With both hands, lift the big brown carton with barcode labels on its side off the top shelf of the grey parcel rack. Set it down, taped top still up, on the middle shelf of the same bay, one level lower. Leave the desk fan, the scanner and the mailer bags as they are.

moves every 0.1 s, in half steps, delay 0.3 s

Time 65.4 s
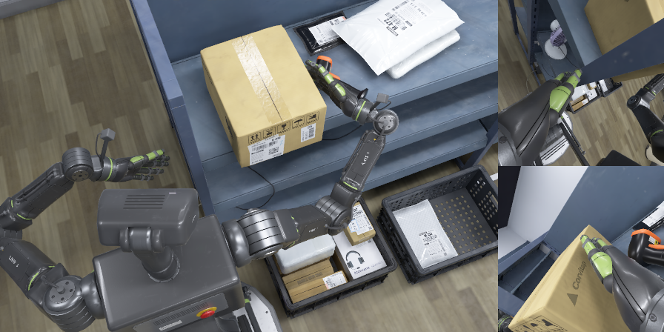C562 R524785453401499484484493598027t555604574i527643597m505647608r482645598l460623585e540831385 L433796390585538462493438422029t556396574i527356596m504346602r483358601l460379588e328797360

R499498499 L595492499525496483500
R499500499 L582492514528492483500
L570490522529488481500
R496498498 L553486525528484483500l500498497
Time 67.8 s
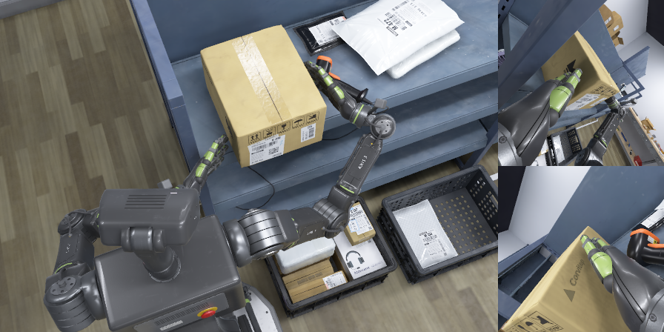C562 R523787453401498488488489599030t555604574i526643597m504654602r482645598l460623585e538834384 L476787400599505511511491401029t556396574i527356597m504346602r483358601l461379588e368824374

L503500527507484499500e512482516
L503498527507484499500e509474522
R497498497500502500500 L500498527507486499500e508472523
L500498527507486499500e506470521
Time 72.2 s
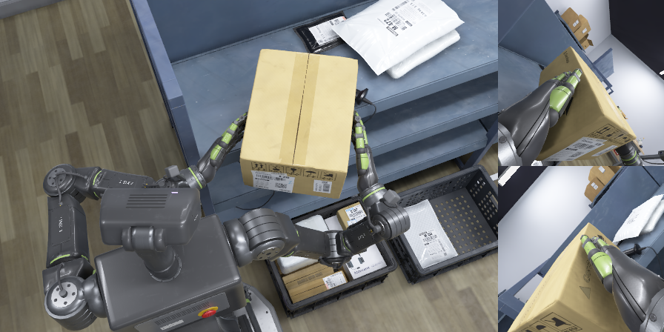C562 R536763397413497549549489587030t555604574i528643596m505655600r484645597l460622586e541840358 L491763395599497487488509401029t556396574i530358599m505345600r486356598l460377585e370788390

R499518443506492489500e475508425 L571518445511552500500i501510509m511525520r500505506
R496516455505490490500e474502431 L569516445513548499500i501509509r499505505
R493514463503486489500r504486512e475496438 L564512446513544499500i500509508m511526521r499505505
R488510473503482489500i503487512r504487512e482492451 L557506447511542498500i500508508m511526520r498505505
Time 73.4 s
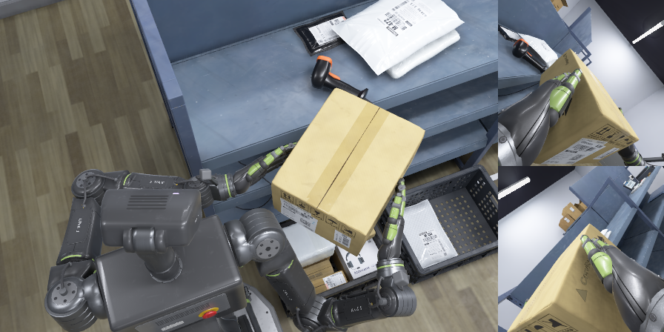C562 R553774369433497575574489566028t555604574i526642599m503653602r482643600l460622585e525842320 L510773383590498457457509410029t556396574i526358599m504346601r482357599l460377585e383796390

Ri505491508r504490509 L521488464
R463494516 L521492464i502506506m512528522
R463502516m507476520r504490509e523508519 L521498464m512529522e524480508
R463510516i505491508e525518518 L521506464e522488509
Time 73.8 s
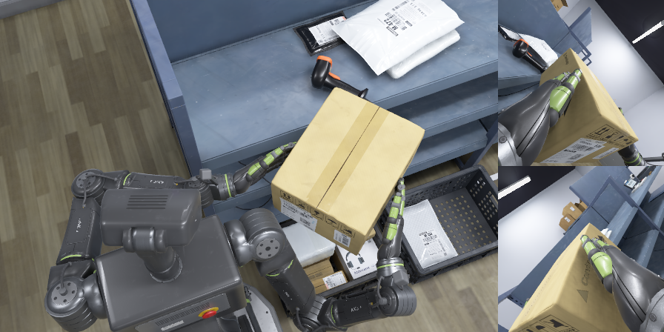C562 R553774369433497574574489566029t555604574i526642598m504654601r482644599l460622585e525842320 L510774383590498457457509410029t556396574i526358598m504345600r482356598l460377585e383796390

R465518516r504491509e525526518 L521514464e522496509
R465522516i505492508e525530518 L521518464i503505505m512529522r502502502e524502508
R464530514e523536519 L521526464e524508508
R463536516m507475521e519542521 L521532464i503504504m512529522e524514508
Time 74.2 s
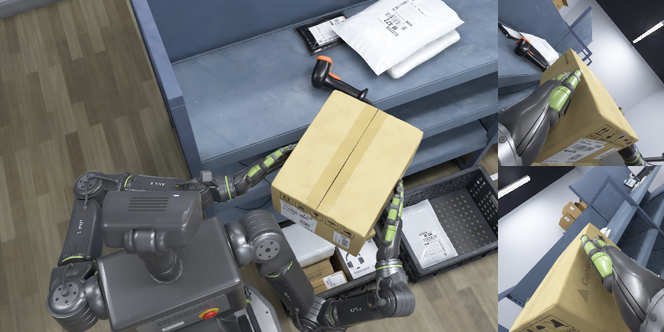C562 R553778369433497574574488567029t555604574i527642598m504654601r482644598l460622585e525847320 L510778383590498457457509410029t556396574i526358598m504346601r482356598l460377585e383800390

R464542514m507474521e515544522 L521538464m512530522r501500502e522522507
R465540516e516542520 L521534464e522520507
R465534516e519540521 L520530465i502504504e522514507
R464532514m507473521e521538519 L520528463r501501501e522510509
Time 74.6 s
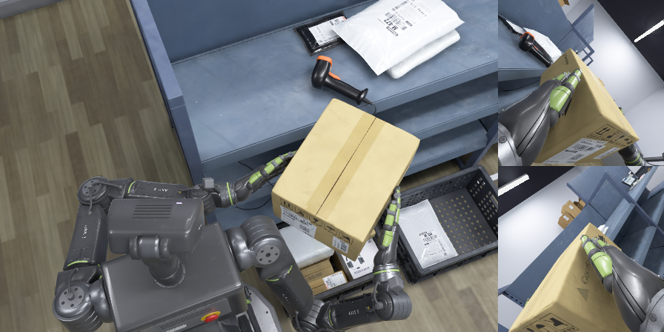C562 R553787369433497574574489567030t555604574i527643597m504655600r482645597l460622585e524853320 L510787383590498457457509410029t556396574i527358598m504346601r482356598l460377585e383807390

R464530514i504492508e522538518 L520526463i502503504m512530523r501502502e522508509
R465530516m507473521r504491509e522538518 L521526464e522510509
R465528516m507473522e523536516 L520524465m513529523r501501501e522508509
R465530516e522538518 L520524465512530495500i502504504e522510509
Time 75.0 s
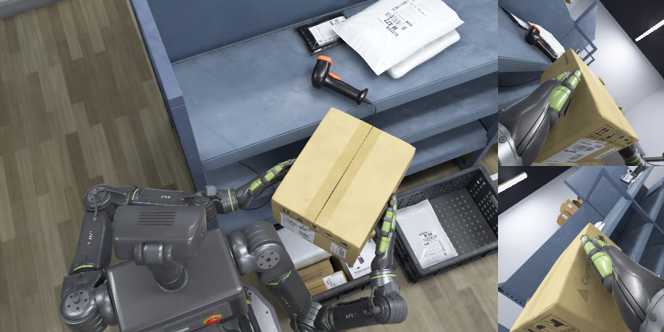C562 R553798369433497574574489567030t555604574i527643598m504654601r482645598l460622585e524866321 L510798383590498457457509410030t556396574i527357597m504346600r483355598l460377585e383820390

R464530514i504493507e522538518 L520524465i502505505e522510509
R465530516m508472522e522538518 L521524464i502505505r500502502e524512508
R465530516e522538518 L520524463i502504504m513531524e522510509
R467532514e522538518 L520526463e522512509
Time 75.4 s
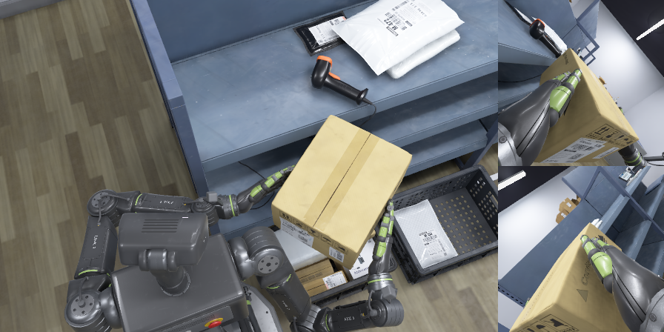C562 R553806369432497574573489567030t555604574i527643598m504654601r482645598l460622585e524872321 L510806383590498457457509410031t556396574i527356597m504345600r483355597l460377585e383827390

R467530514m508471523e522538518 L520524463e522512509
R465532516r503491509e522538518 L520526463i502505505e524514508
R465530516i503493506e522538518 L520524463m513532524r501502503e522512509
R464532514e521538516 L520526463e522514509
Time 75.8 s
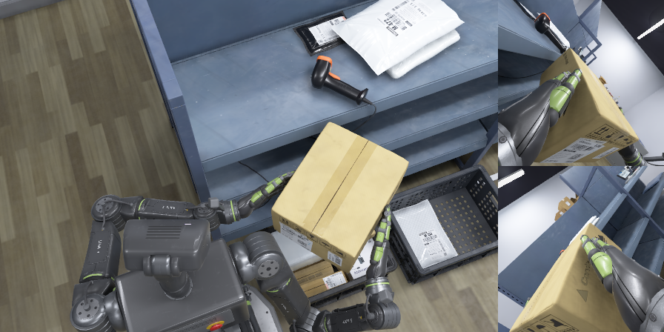C562 R553816369432497574573489567030t555604574i527643598m504654601r483645598l460622585e524884321 L510816383590498457457509410031t556396574i527356596m504345599r482355597l460377585e383838390

R466532513e521540516 L521528464e524514508
R465534516i503493507e521540519 L521528464i502505505r500501501e522514509
R465530516i503492508e522538518 L521524464i502505505e522510509
R465530516m507470523r503492509e523536516 L521524464i502505506e522512509
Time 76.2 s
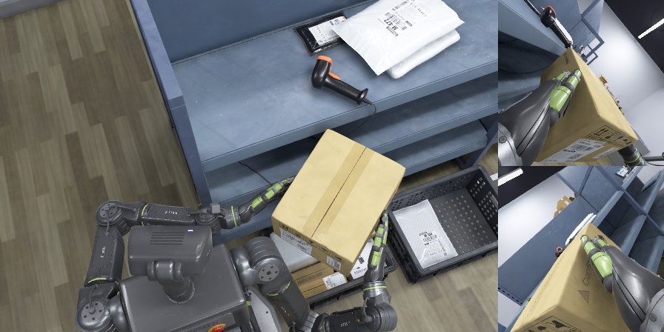C562 R553826369433497574574489567029t555604574i527642597m504654601r483645598l460622585e524893321 L510826383590498457457509410030t556396574i527357597m504345600r482355597l460377585e383848390

R465532516i503493508e522538518 L520528463i502504505r501502502e524514508
R465532516i502493508e522538518 L521526464e522514509
R465532516i502494507r503490509e522538518 L521526464e522514509
R464530514r503489510e522538518 L521526464m514531523e522512509
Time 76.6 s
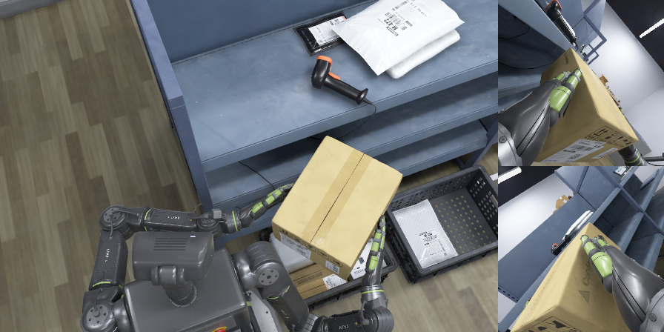C562 R553835369433497574574489567030t555604574i527643597m504654601r482645598l460622585e524903321 L510835383590498457457509410030t556396574i527357597m504345600r482355597l460377585e383857390

R464530514i503494506r503490509e522538518 L521526464i501504504e522510509
R465532516m508470523r503492508e522538518 L521526464e522512509
R465532516e522538518 L521526464e524514508
R465530516e523538516 L521524464e522512509
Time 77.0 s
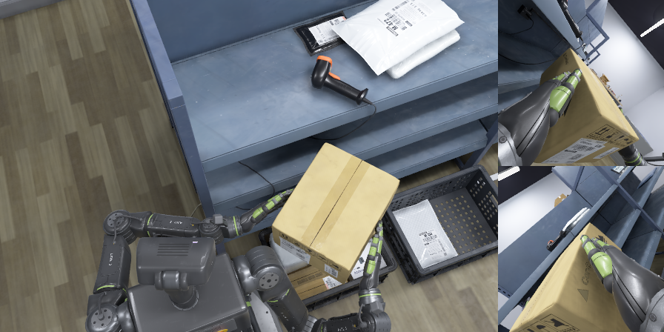C562 R553844369433497574574489567030t555604574i527643597m504654601r482644598l460622585e524912321 L510844383590498457457509410030t556396574i527357597m504345600r483355598l460377585e383866390

R465522516i502494506e528534515 L521516464e522504509
R465514516e529526514 L521508464e522494509
R467506514e525516515 L521500464r500501502e522486509
R467498514 L521492464e521480508
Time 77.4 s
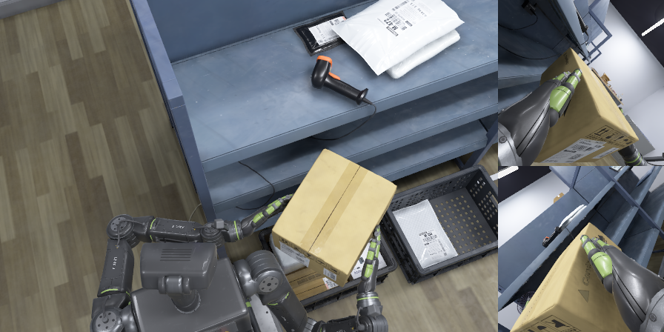C562 R553853369433497574574489567030t555604574i527643597m504654601r482645597l460622585e525921321 L510853383590498457457509410030t556396574i527357597m504345600r483355598l460377585e383875390

Ri503495505 Li501503504e522476507
R465492516 L521486464r500504504
R465492516503474489500 Lr500502501
Li501502503r500504504
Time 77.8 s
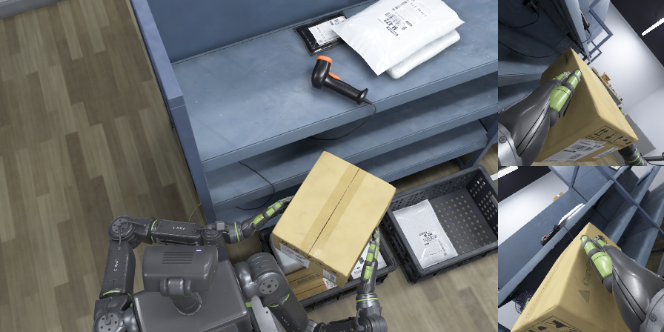C562 R553855369433497574574488567030t555604574i527643597m504654601r482645597l460622585e525923320 L510855383590498457457509410030t556396574i527357597m504345600r482355598l460377585e383877391

Rm509470523r504492508 Lr500501500
R464490523503472489500i502495505 L517486468512528495500i501503504
R459490538503468489500 L512484478512524495500i501504504
R455488555505462490500 L507484490510518496500i501503503
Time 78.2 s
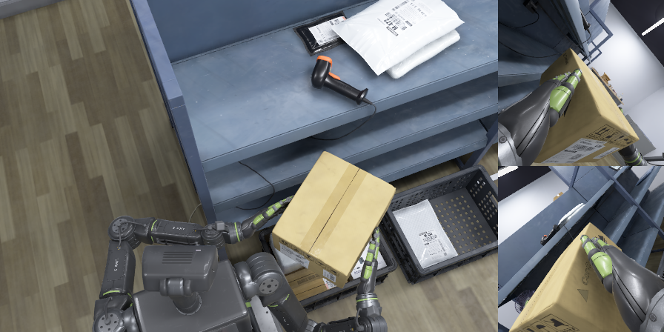C562 R553855369433498574573488567030t555604574i527643597m504654601r482645597l460622585e525923320 L510855383590498457457509410030t556396574i527356597m504345600r482355598l460377585e384877391

R454488568505458490500 L506482497510516496500i501503502m515531523
R452488577505456490500i502495506 L503484503513514496500
R447488587505454490500 L501484510513510496500i501504503r501500501
R446488594506452489500 L502486517511506498500i501504504
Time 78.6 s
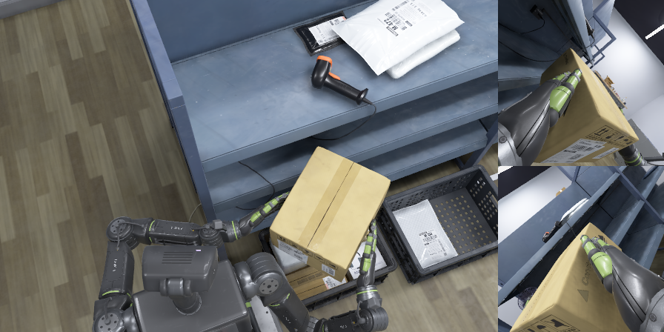C562 R551855375428497569569488571030t555604574i527643597m504655600r482645597l460622585e527923322 L508855387592498462462508408030t556396574i527356597m504345600r482355597l460377585e382878390

R442490600506450489500 L503488524511504498500i501505504r501501502
R441490601505450490500i502495505 L505488526511504498500i501504504r500502503e507488505
R440490602505450490500 L506488530513504499500e505482506
R441490601506450492500r503491509 L510488534513502499500i501504505r501502502e510482507
